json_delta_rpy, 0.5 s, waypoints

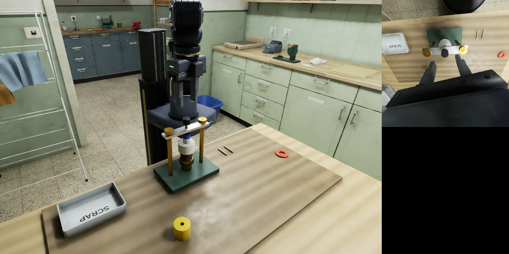R 415 -347 1104, -1 0 -100, 0 100 0, 50. Base. Camera 849 -804 1360, -59 65 -48, 73 68 1

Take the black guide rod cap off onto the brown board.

{"arm": {"position": {"x": -0.6, "y": -1.6, "z": -63.8}, "grip": 0.38}}
